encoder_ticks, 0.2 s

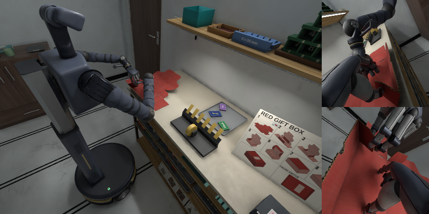R joints 38 15 -48 91 42 -69 -20, 541 10 15, 13 -7 -99, 41 91 -1, 62, tips 13 -4 124, 13 102 124, 6 44 73, -10 41 64, -22 39 58. L joints 54 49 -69 93 118 -53 -69, 490 107 73, 0 -33 -94, 0 94 -33, 37, tips 14 -20 124, 24 -72 126, 7 -72 125, -10 -40 66, -21 -39 60. Torso joints 710. Base. Camera -147 -823 807, 53 52 -67, 71 -70 2
2477,2219,1502,3079,2523,1268,1817,62,13,-4,124,13,102,124,6,44,73,-10,41,64,-22,39,58,2663,2600,1265,3109,3386,1447,1266,37,14,-20,124,24,-72,126,7,-72,125,-10,-40,66,-21,-39,60,710,0,0,2048

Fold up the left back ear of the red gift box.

2474,2218,1497,3063,2522,1269,1812,60,15,-4,125,15,98,126,6,44,73,-10,41,64,-21,40,58,2631,2594,1268,3133,3389,1459,1241,36,15,-21,125,24,-72,126,7,-72,125,-10,-40,66,-21,-39,60,709,0,0,2048
